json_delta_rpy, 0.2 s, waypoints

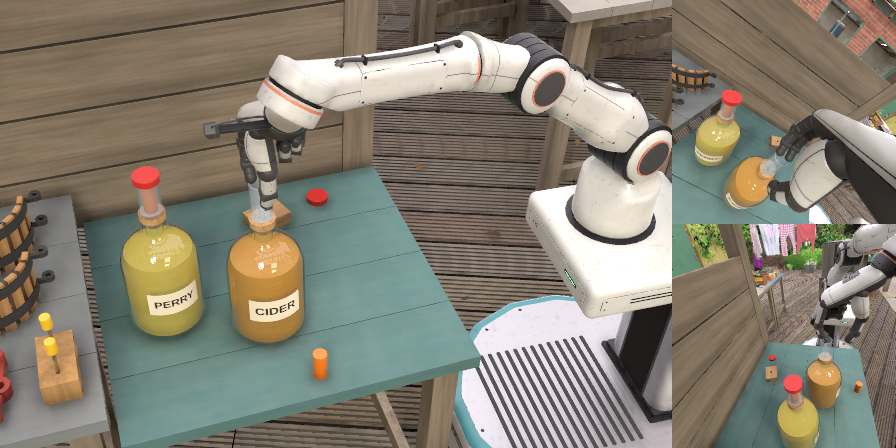R 741 47 347, 3 -1 -100, 2 -100 1, 44, tips 21 32 177, 33 97 176, 9 99 177, -14 57 94, -31 55 84. Camera 908 1170 1266, -19 -72 -66, -97 25 0

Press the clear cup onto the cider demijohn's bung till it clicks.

{"arm": {"position": {"x": -3.5, "y": 5.6, "z": -26.0}, "rotation": {"roll": 2.3, "pitch": 2.6, "yaw": -0.4}, "grip": 0.36, "thumb": {"thumb_x": 0.2, "thumb_y": -0.3, "thumb_z": 0.0}, "index": {"index_x": -0.1, "index_y": 4.7, "index_z": 2.6}, "middle": {"middle_x": 0.0, "middle_y": 2.4, "middle_z": 0.6}, "ring": {"ring_x": 0.0, "ring_y": 0.1, "ring_z": -0.5}, "little": {"little_x": 0.5, "little_y": 0.0, "little_z": -0.2}}}
